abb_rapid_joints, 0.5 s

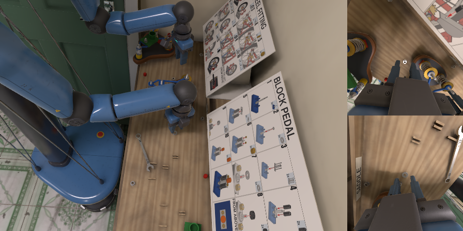R joints -15 15 85 0 -99 75, 513 -102 64, 0 0 -100, -87 -50 0, 30. L joints -2 11 100 0 -106 32, 519 202 125, 10 0 -100, 50 -86 5, 29. Torso joints 789. Base. Camera 431 -544 865, 7 52 -85, 99 3 11
T_ROB_R: MoveAbsJ [-14.7,14.9,84.5,0.1,-99.5,74.9], vmax, fine, tool0;
T_ROB_R: g_MoveTo 29.9;
T_ROB_L: MoveAbsJ [-1.9,11.5,100.2,-0.1,-106.0,32.0], vmax, fine, tool0;
T_ROB_L: g_MoveTo 28.6;
Set_torso [788.6];
Set_base [0.0,0.0,0.0];

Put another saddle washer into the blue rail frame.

T_ROB_R: MoveAbsJ [-14.8,14.9,80.2,0.1,-95.1,75.0], vmax, fine, tool0;
Set_base [-0.1,-0.1,0.0];
